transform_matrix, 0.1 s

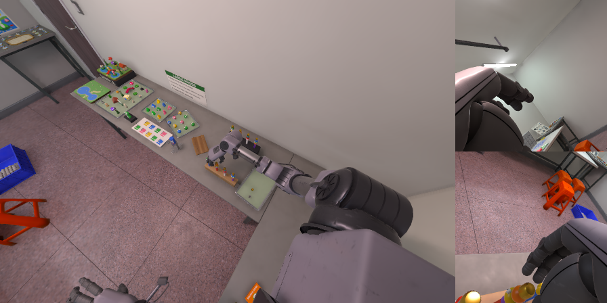R 469 -348 162, 0 -1 -100, 66 75 -1, 33, tips 15 23 125, 23 71 125, 5 71 125, -11 40 66, -27 38 59. L 443 257 383, 75 26 -61, -59 -17 -79, 96, tips 15 12 123, 26 -105 124, 5 -106 125, -16 -106 122, -40 -102 103. Base. Camera 197 -56 983, 28 -42 -87, -83 -55 0
right matrix: -0.751 0.661 0.000 0.469 0.661 0.751 -0.009 -0.348 -0.006 -0.007 -1.000 0.162; gripper: 0.033; thumb: 0.015 0.023 0.125; index: 0.023 0.071 0.125; middle: 0.005 0.071 0.125; ring: -0.011 0.040 0.066; little: -0.027 0.038 0.059
left matrix: 0.308 -0.587 0.749 0.443 -0.951 -0.165 0.261 0.257 -0.030 -0.793 -0.609 0.383; gripper: 0.096; thumb: 0.015 0.012 0.123; index: 0.026 -0.105 0.124; middle: 0.005 -0.106 0.125; ring: -0.016 -0.106 0.122; little: -0.040 -0.102 0.103
base: 0.000 0.000 0.000

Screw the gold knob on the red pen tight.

right matrix: -0.968 0.250 -0.003 0.470 0.250 0.968 -0.003 -0.348 0.003 -0.003 -1.000 0.163
left matrix: 0.308 -0.587 0.749 0.443 -0.951 -0.165 0.262 0.257 -0.030 -0.793 -0.609 0.384
